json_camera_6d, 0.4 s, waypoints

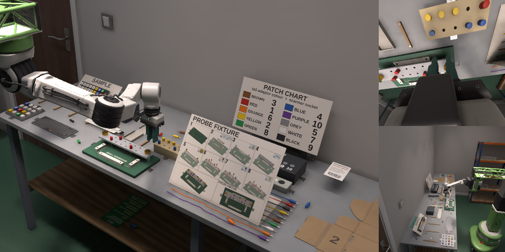R -161 53 1891, -3 87 49, 81 31 -50, 21. Base. Camera 1079, 3 -87 -49
{"arm": {"position": [-0.161, 0.053, 1.891], "rotation": [0.586, -0.383, 0.714, 0.810, 0.305, -0.501], "gripper": 0.021}, "base": [0.000, 0.000, 0.000]}

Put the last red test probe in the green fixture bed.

{"arm": {"position": [-0.024, 0.061, 1.908], "rotation": [0.586, -0.386, 0.712, 0.810, 0.302, -0.503], "gripper": 0.021}, "base": [0.000, 0.000, 0.000]}
